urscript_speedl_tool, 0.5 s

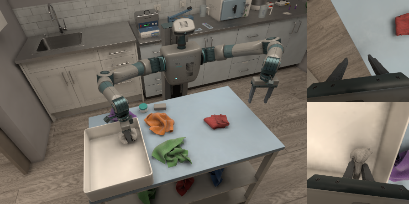R -210 893 715, 1 100 0, -26 0 96, 24. L 578 832 905, 0 100 0, -100 0 9, 80. Base. Camera 1761, -5 66 75, 100 7 0

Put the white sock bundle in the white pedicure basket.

speedl(in_tool([0.002, 0.000, 0.016, -0.01, 0.01, 0.00]), a=5) # right
rq_move(212) # right
speedl(in_tool([0.000, 0.000, 0.000, 0.00, 0.00, 0.00]), a=5) # left
rq_move(95) # left
set_base([0.000, 0.000, 0.000])
